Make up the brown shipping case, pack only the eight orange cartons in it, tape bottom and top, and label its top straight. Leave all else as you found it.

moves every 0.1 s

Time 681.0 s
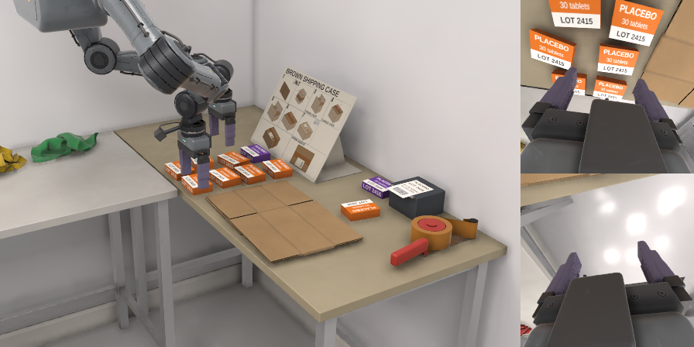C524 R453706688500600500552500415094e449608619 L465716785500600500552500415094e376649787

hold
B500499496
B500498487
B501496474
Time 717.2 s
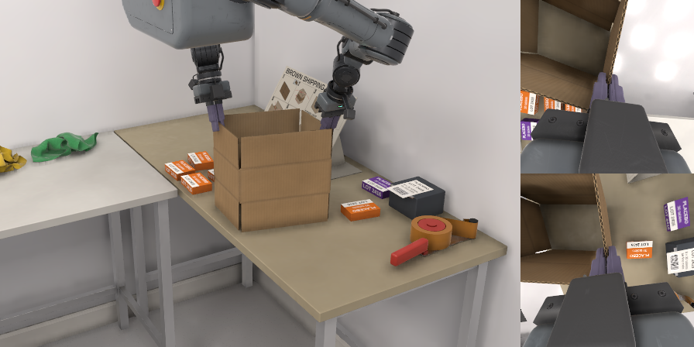C524 R542685721481593533587500550006e564596629 L467685726519593468414500450007e394578762

R509500481500483499500e511488494 L490499522500483501500
R506500482500484500500e509489495 L492500522500484501500
R505500483499485500500 L495500519500485500500
R503500489500490500500 L497500511500490500500
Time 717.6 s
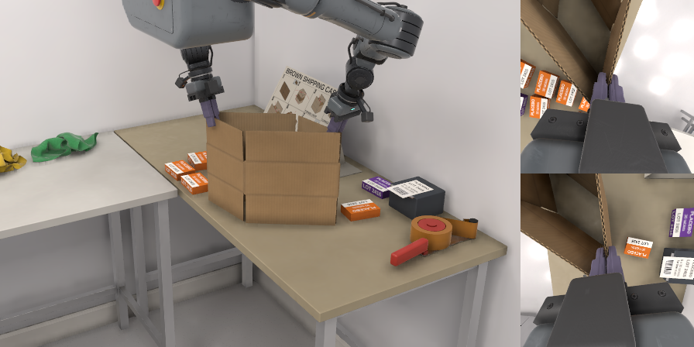C524 R545685713473593527571500570006e568591626 L463685735527593473429500430007e392567763

hold
R501501497 L500500503
R501500500499499500500 L499500501
R500500508499502500500 L500500493501501500500
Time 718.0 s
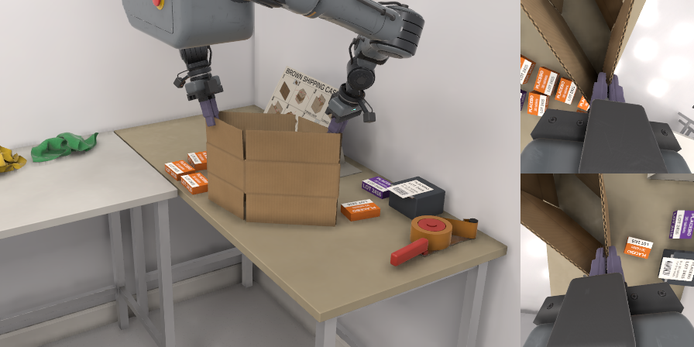C524 R546685713473593527570500571006e568591626 L463685736527593473429500429007e392567764

R499500517500505500500 L501500483501505500500
R495500526500509500500 L505500474500509500500
R492500529500511500500 L508500471500511500500
R489500528500511500500 L512499473500511500500
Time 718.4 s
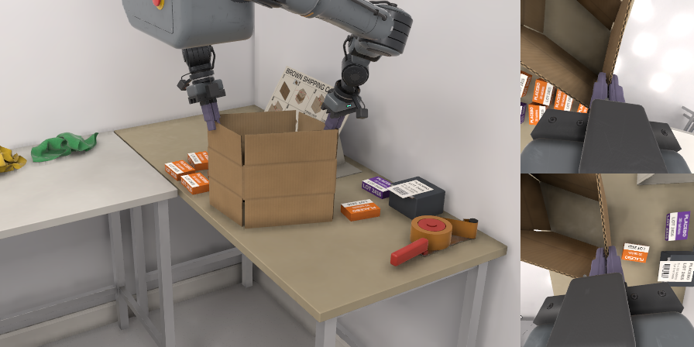C524 R544685723477593529578500562006e562592634 L465685726523593471422500438007e392574762

R488500524500510500500 L513500476500510500500
R489500518500507500500 L511500482500507499500
R492500511500504500537 L507499488499505499537
R496500506501502500500 L504499494
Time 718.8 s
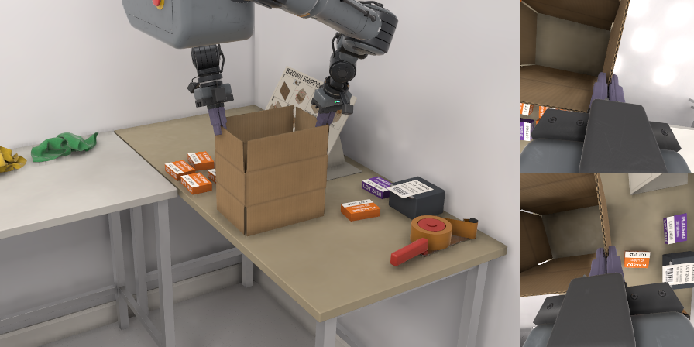C524 R539685730480593531585500553006e556593640 L469685718520593469415500447007e394583761

R499500502501501500500
L500500500500500500500
hold
hold
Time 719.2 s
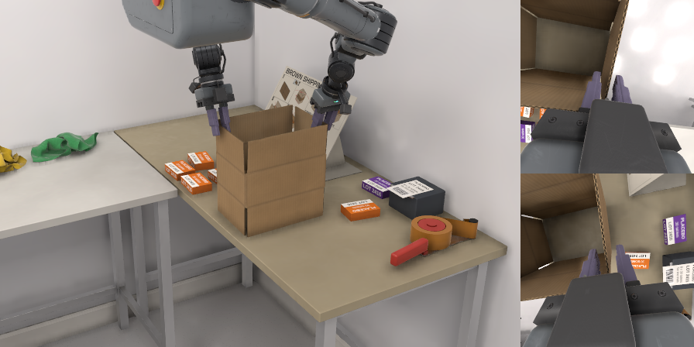C524 R539685731481593532585500552036e556594640 L470685717519593468414500448029e395584760

hold
hold
hold
hold
R500496500 L500496500
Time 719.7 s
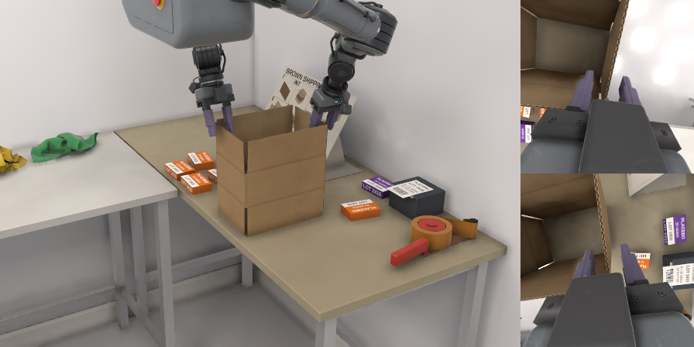C524 R539685731481593532585500552043e556594640 L470685717519593468415500448044e395584760

R500477500 L500477500
R498459498500500500540 L503460503500500500540
R485467486501500501540e520491483 L516468516499500500540
R470485472502500501540 L529485527497500499540
